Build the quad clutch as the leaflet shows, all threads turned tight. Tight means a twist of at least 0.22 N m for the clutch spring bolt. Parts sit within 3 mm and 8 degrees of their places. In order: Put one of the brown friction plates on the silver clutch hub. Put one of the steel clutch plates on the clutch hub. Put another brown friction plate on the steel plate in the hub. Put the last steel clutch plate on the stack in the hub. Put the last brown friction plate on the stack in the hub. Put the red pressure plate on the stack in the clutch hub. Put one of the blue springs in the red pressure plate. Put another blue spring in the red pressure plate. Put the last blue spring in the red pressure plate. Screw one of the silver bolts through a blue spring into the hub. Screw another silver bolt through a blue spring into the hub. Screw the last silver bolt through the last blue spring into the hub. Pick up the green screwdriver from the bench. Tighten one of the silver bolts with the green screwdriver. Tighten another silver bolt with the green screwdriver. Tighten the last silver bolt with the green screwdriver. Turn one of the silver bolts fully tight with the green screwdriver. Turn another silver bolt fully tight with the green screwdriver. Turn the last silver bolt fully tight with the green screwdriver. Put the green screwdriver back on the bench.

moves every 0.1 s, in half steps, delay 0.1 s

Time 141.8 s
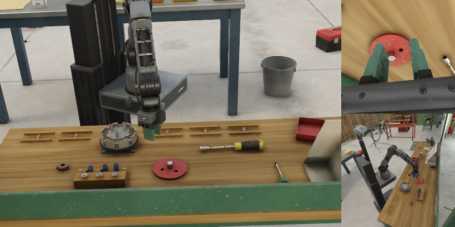C529 R479710577500600501550500586034e468611643

R560514429499526499500
R546536444499524499500
R531552463500518500500
R515550481500512500500
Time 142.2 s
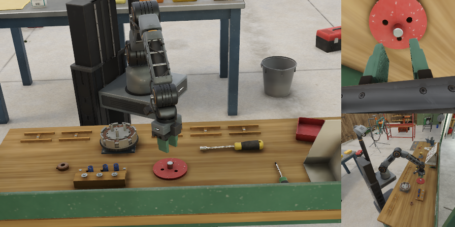C529 R489714565500600501564500577034e472619635

R505536493497506500500
R500518500
R499508501
hold
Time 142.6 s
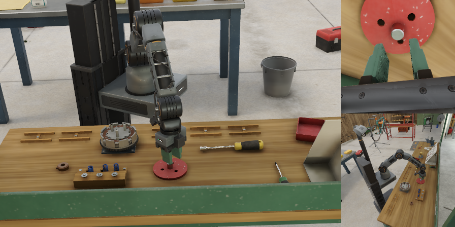C529 R491722563500600500569500573034e474624631

hold
R500512500
R503524500503500500500
R503528500
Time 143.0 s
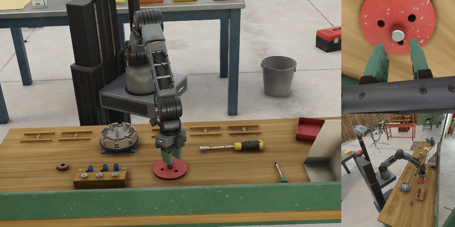C529 R491724563500600500569500573034e474626630

R503524500
R500522500
R500520500
hold
